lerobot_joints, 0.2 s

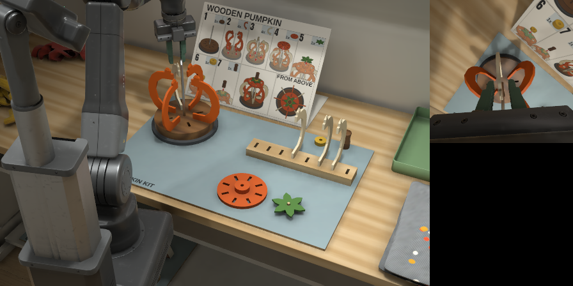R joints -2 35 72 0 74 -25, 599 -42 204, 0 0 -100, 46 -89 0, 24. Torso joints 413. Camera -962 -487 1137, 77 17 -61, 20 -98 -2
{"j1.pos": -2.5, "j2.pos": 34.6, "j3.pos": 71.6, "j4.pos": 0.0, "j5.pos": 73.6, "j6.pos": -25.0, "grip.pos": 22, "t1.pos": 413.4}

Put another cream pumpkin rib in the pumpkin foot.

{"j1.pos": 1.7, "j2.pos": 31.8, "j3.pos": 69.5, "j4.pos": 0.4, "j5.pos": 79.1, "j6.pos": -23.7, "grip.pos": 22, "t1.pos": 413.4}
